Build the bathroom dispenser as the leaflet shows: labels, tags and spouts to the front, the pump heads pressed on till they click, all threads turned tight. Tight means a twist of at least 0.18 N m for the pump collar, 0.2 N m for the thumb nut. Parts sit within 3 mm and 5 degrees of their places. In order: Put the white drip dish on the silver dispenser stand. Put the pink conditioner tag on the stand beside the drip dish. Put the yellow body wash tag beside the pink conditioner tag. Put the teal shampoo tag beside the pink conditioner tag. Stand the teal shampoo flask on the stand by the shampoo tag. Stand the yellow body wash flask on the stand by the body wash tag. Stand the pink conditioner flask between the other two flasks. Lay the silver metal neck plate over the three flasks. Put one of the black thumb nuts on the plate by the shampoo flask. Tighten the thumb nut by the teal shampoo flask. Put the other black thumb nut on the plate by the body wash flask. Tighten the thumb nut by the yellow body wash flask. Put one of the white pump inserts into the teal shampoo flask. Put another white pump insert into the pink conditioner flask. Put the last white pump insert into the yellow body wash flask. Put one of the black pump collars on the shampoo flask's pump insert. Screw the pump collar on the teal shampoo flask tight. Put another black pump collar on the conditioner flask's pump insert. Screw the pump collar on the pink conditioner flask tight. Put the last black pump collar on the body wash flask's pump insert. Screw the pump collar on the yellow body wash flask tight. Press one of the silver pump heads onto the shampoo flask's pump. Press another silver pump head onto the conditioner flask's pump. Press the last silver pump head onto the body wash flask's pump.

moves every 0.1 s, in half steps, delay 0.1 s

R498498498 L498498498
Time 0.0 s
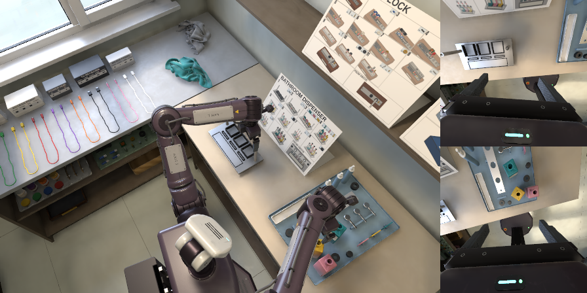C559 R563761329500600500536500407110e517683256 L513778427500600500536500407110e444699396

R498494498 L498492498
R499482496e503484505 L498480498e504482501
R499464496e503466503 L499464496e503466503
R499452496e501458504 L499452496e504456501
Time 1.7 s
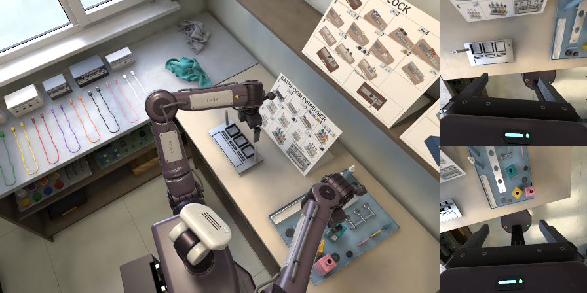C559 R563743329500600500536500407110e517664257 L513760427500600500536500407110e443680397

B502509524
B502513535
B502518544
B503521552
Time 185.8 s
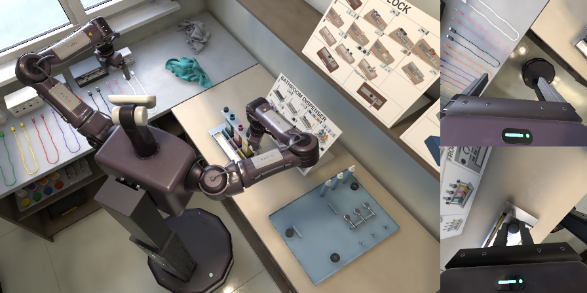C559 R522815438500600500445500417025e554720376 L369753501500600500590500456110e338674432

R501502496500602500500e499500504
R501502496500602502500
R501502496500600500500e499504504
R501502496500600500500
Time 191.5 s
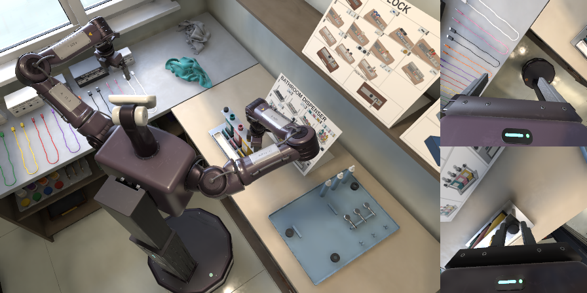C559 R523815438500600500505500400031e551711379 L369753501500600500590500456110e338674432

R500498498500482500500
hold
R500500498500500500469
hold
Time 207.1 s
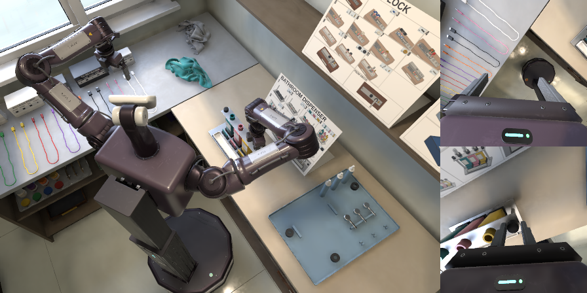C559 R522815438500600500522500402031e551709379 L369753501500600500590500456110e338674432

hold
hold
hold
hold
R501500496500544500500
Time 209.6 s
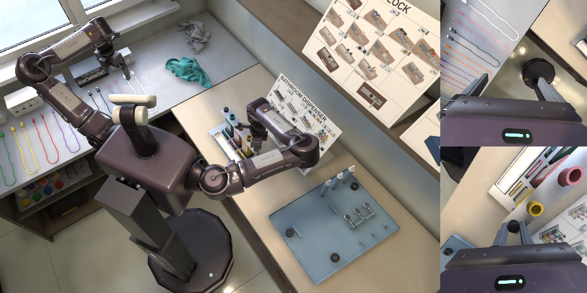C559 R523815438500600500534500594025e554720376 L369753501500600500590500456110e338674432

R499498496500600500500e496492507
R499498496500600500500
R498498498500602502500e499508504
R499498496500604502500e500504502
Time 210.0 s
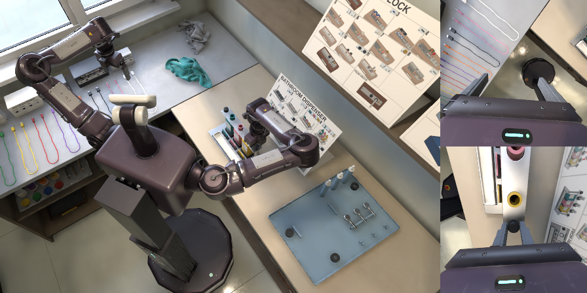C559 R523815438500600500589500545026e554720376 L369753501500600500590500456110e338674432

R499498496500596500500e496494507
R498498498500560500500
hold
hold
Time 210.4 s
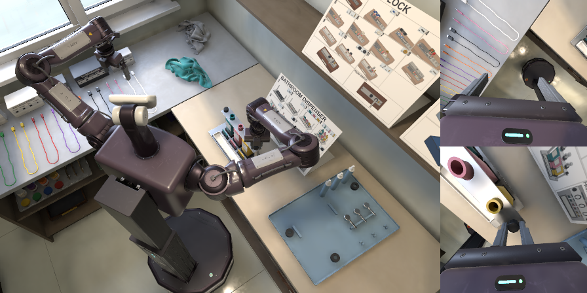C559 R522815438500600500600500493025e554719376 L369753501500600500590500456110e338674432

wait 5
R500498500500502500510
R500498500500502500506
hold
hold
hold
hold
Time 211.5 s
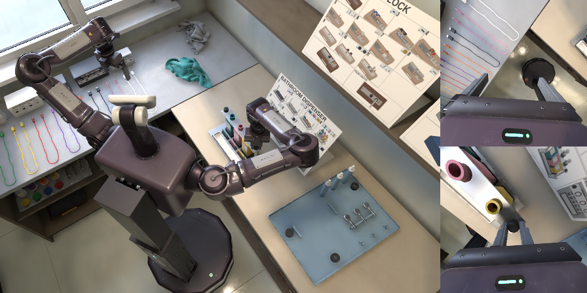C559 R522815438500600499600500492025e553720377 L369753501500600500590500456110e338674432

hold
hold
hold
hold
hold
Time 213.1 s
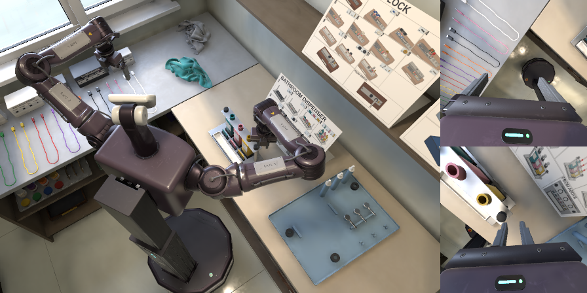C559 R534805431502599510599499490026e557718356 L369753501500600500590500456110e338674432

R602478439523504497500
R601480441523504497500
R601482441523502497500
R601486441523502497500
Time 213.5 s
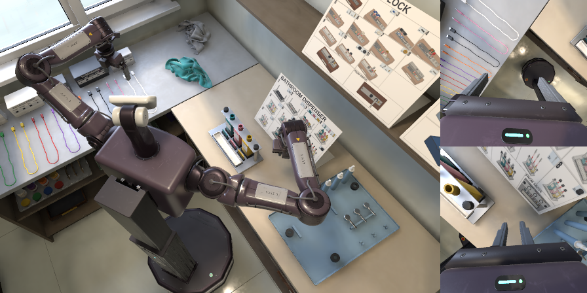C559 R557801417504596528599499488026e552728325 L369753501500600500590500456110e338674432

R602490439523504497500
R602494439523504497500e453544428
R602496439523504497500
R598500440523502497500
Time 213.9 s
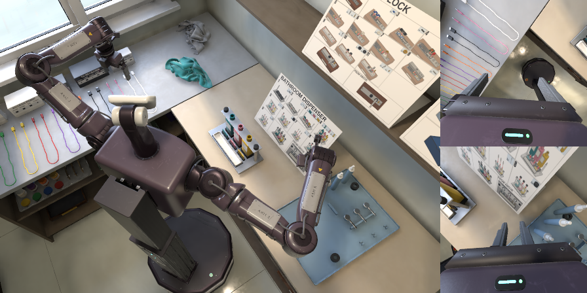C559 R580799403507589544599500485026e541737307 L369753501500600500590500456110e338673432

R588502444521502497500
R576500454517502496500
R550512470511502496500e493510494
R524522485506502499500
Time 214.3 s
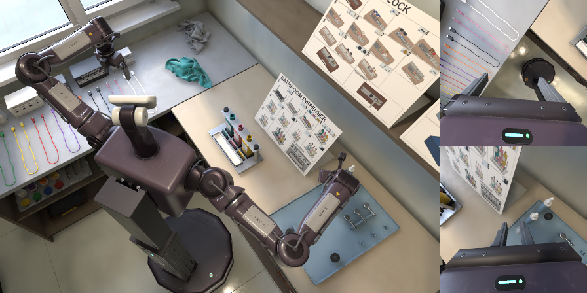C559 R597801393509583556599500484026e537740303 L369753501500600500590500456110e338674432

R508522494
R501516496
R496510499
R496504499
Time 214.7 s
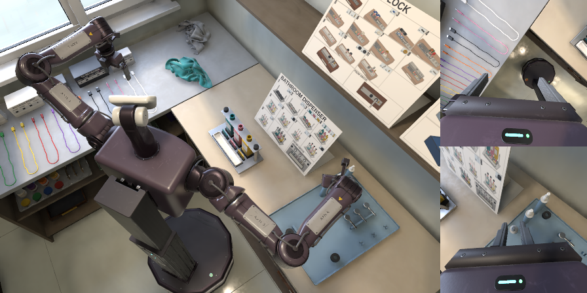C559 R598805392509582556599500483026e537740303 L369753501500600500590500456110e338674432

hold
R498498500
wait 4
R496498499
R496496501
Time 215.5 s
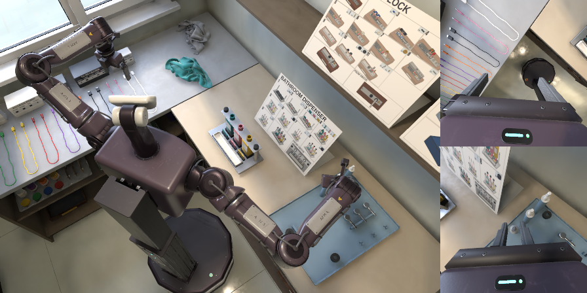C559 R598806392509582556599500483026e537740303 L369753501500600500590500456110e338674432

hold
hold
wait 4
R497512497
R497524497
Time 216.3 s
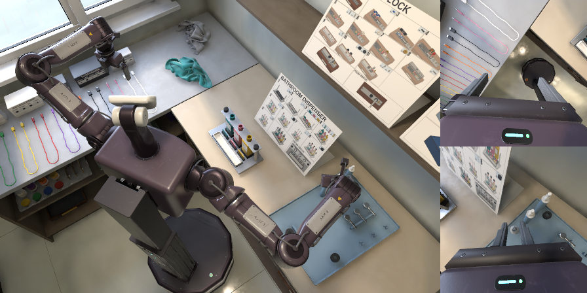C559 R598806393509582556599500483026e537740303 L369753501500600500590500456110e338674432

R497528497
R496528499
R498524500
R498514500
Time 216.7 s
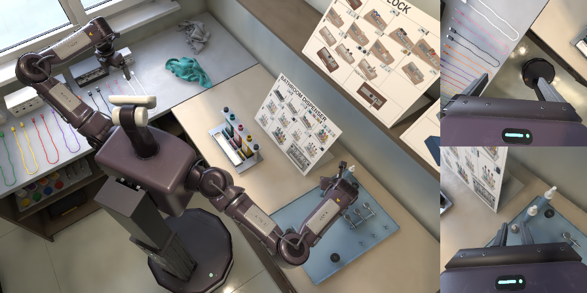C559 R597812393509582556599500483026e537740304 L369753501500600500590500456110e338674432

R498508498
R498504498
hold
hold
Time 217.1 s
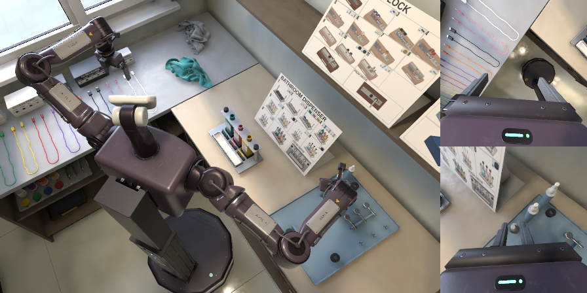C559 R598814392509582556599500483026e537739304 L369753501500600500590500456110e338674432

R498498500500502498474
hold
R496498499500500500500
hold
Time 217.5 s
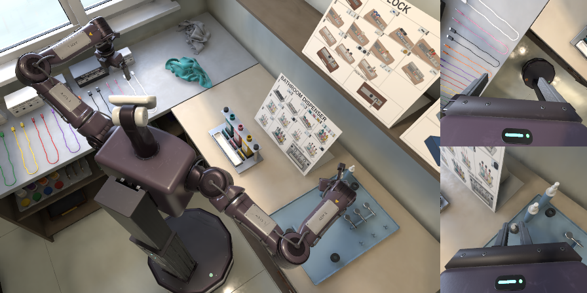C559 R597814393510582556598500483013e537740303 L369753501500600500590500456110e338674432

hold
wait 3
R498480498
R498460498e497506497
R496444499
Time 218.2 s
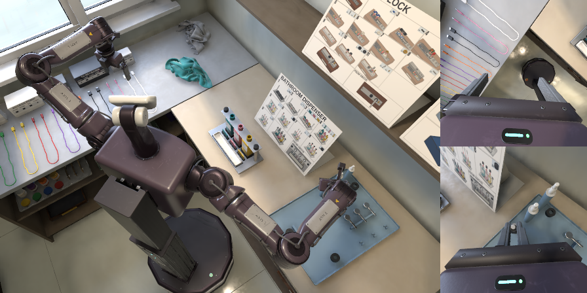C559 R598812392510582556598500483013e536740303 L369753501500600500590500456110e338674432

R498432500
R498426500
R498426500
R498428500
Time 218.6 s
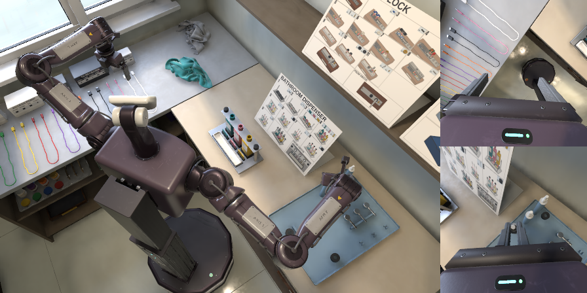C559 R597797392510582556598500482013e536739302 L369753501500600500590500456110e338674432

R496430501
R483430511e509482506
R468436526e507472504
R437454551e507472504
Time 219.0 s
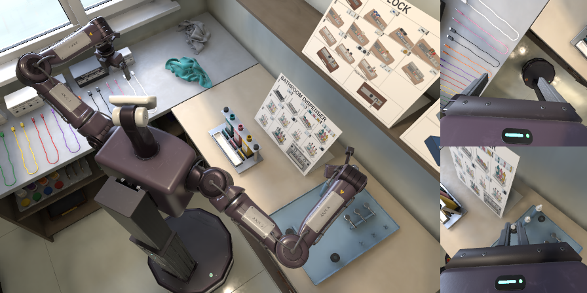C559 R595782394510582556598500482013e538735303 L370753501500600500590500456110e338674432

R412472574
R401480584500498500500
R401480584
R402480582
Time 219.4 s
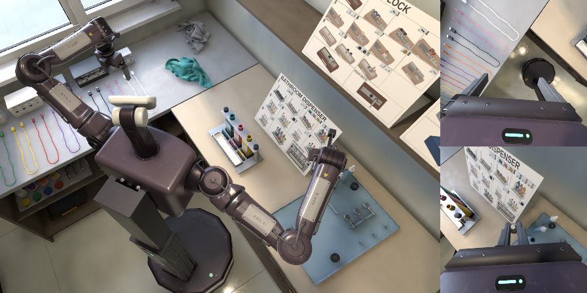C559 R577775411510582556599500483013e541732307 L369753501500600500590500456110e338674432

R402482580
R402484582502498500500
R402484582
R402486582
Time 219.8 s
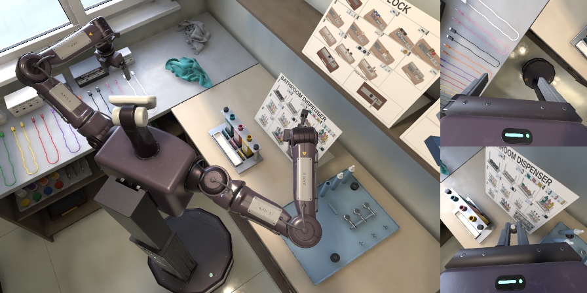C559 R555772430509582556599500484013e550727321 L369753501500600500590500456110e338674432

R402490582e535468608
R402492582500498500500e527458619
R402490582e514452630
R402494582
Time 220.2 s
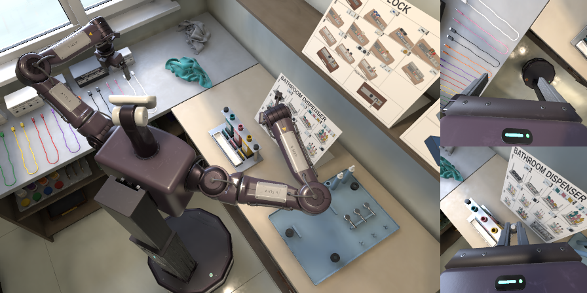C559 R534770450509582556599500485013e557719348 L369753501500600500590500456110e338674432

R400496582
R400498580
R402500580e461472629
R407498576502498500500e451476616
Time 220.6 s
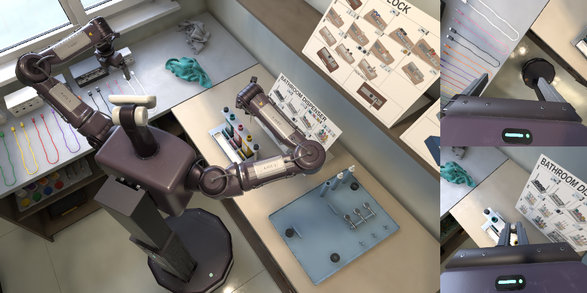C559 R512770469509582556599500485013e552712378 L369753501500600500590500456110e338674432

R417498567e449486599
R442510547e460498569
R468522526e477508540
R488522508e492510517
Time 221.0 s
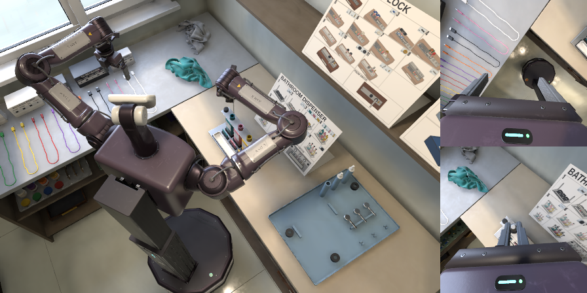C559 R496772483509582556599500485013e543710394 L369753502500600500590500456110e338674432

R500518498
R501512496
R501506496
hold
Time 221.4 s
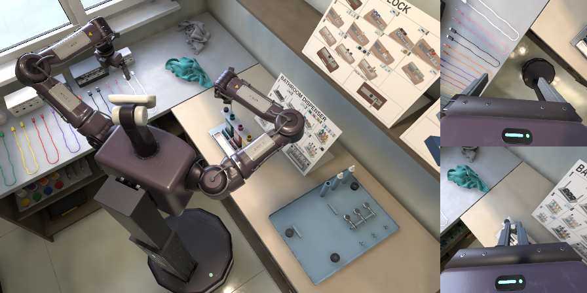C559 R495775484508582557599500485013e543711395 L369753501500600500590500456110e338674432

hold
hold
hold
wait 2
R503500497
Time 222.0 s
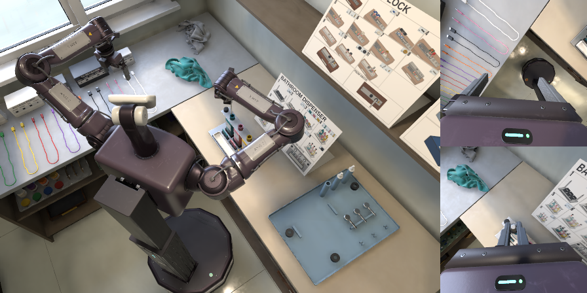C559 R495776484508582557599500485013e543712395 L369753501500600500590500456110e338674432

R503500495
hold
R503498497
hold
hold
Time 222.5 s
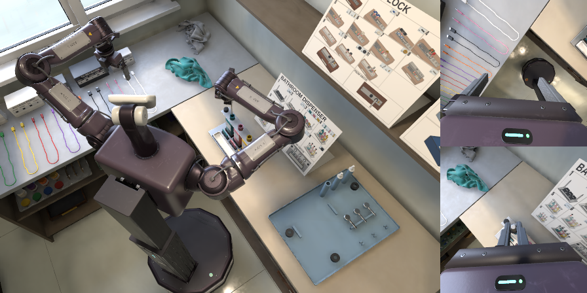C559 R496776484508582557599500485013e544712394 L369753501500600500590500456110e338674432

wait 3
R501512496
R501530496
R501554496
R502568498
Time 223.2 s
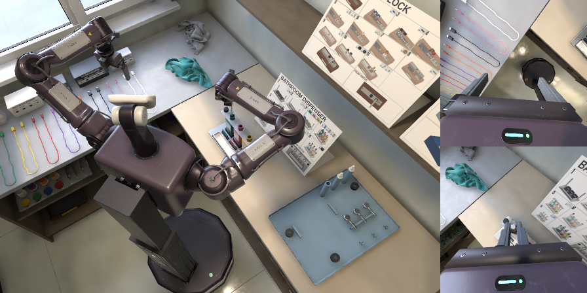C559 R496781484509582557599500485013e544715395 L369753501500600500590500456110e338674432

R502574498e500534508
R503570497e501532504
R501556496e499526506
R501540496
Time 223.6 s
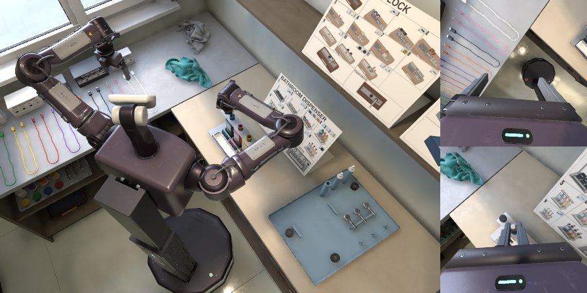C559 R496797484509582556599500485013e544722396 L369753501500600500590500456110e338674432

R500524498
R501514496
R499508496
R500504498
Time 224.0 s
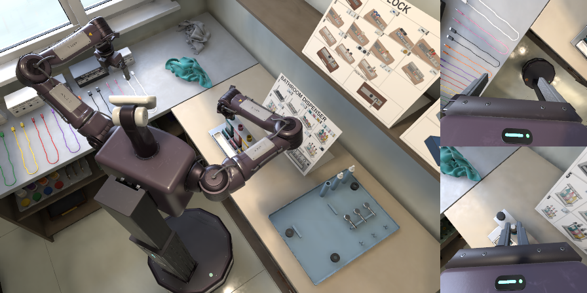C559 R496802484508582557599500485013e544724396 L369753501500600500590500456110e338674432

hold
hold
hold
R501512496
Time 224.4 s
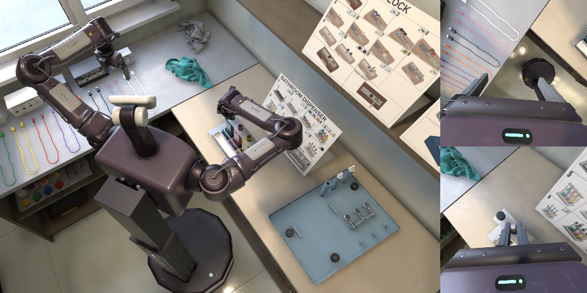C559 R496803484508582557599500485013e544725396 L369753501500600500590500456110e338674432

R501524496
R500524498
R501518496
R501512496
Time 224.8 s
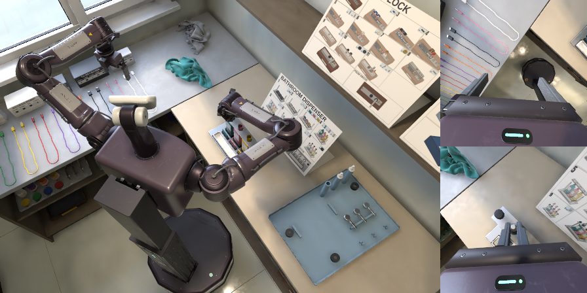C559 R496808484508582557599500485013e544727397 L369753501500600500590500456110e338674432

R501506496
hold
hold
R500500498500500500511
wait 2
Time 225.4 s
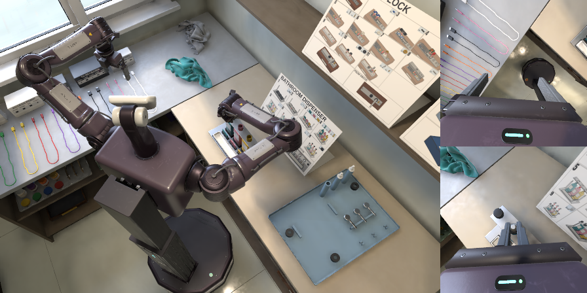C559 R496809484509582557599500485013e544728397 L369753501500600500590500456110e338674432

hold
R500500498
hold
hold
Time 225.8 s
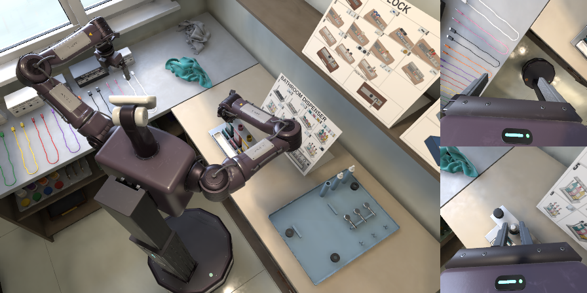C559 R496809484509582557599500485024e544728397 L369753501500600500590500456110e338674432

hold
R501482496
R503464495
R518446486e512472482
R539438472500500500503e525468461
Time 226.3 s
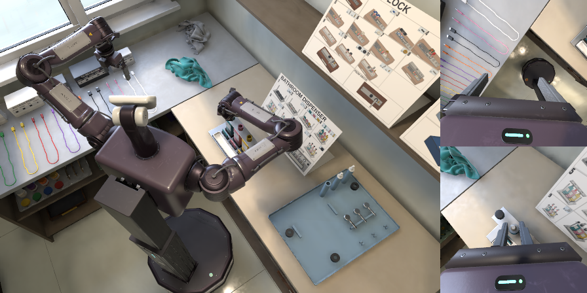C559 R497802482509582557599500485024e546724394 L369753501500600500590500456110e338674432

R568456452e541482425
R593482433e549498398
R603492427e544502385
R603494427e533504380
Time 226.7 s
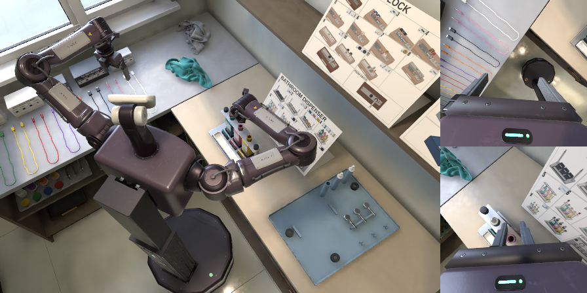C559 R516796469509582557599500485027e555722372 L369753501500600500590500456110e338674432

R600494428
R600494430500502500500
R600494430
R600496428
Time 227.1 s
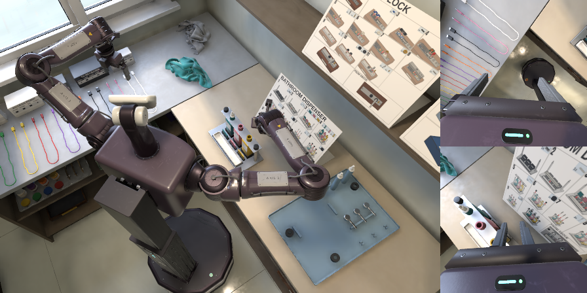C559 R538795453509582557599500485027e557725344 L369753501500600500590500456110e338674432

R602498429
R602500429
R600502428
R600504430500502500500
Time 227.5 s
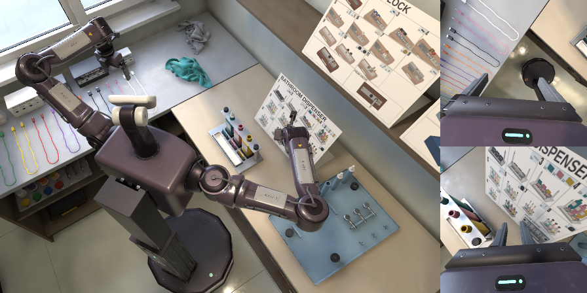C559 R561795437509582557599500485027e551728324 L369753501500600500590500456110e338674432

R600504430e478510454
R598506430e479512465
R598508430e483510474
R600508428e491506484
